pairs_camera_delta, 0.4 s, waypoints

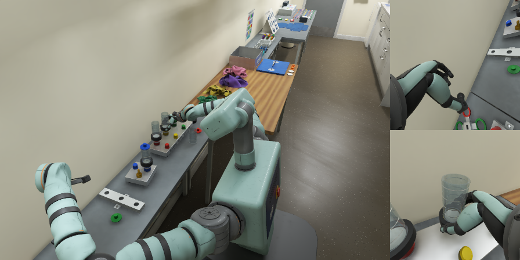R -171 -19 1580, -62 74 25, -32 -53 78, 51, tips 14 8 105, 22 70 105, 4 73 104. L -427 225 888, -2 83 55, 64 43 -63, 29, tips 13 -11 91, 13 -68 92, 5 -36 62. Base. Camera 1764, 2 -83 -56

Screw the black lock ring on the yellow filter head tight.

R: position x=+2 y=-3 z=+1 rotation rx=-0.1 ry=+0.4 rz=+0.0 grip=+6 thumb thumb_x=+2 thumb_y=-4 thumb_z=+0 index index_x=+2 index_y=+2 index_z=+0 middle middle_x=+0 middle_y=+2 middle_z=+0 | L: position x=+1 y=+0 z=-1 rotation rx=-0.2 ry=+0.1 rz=-0.2 grip=+1 thumb thumb_x=+0 thumb_y=+0 thumb_z=+0 index index_x=+0 index_y=-1 index_z=+0 middle middle_x=+0 middle_y=+0 middle_z=+0 | base forward=+0 left=+0 turn_left=+0.0
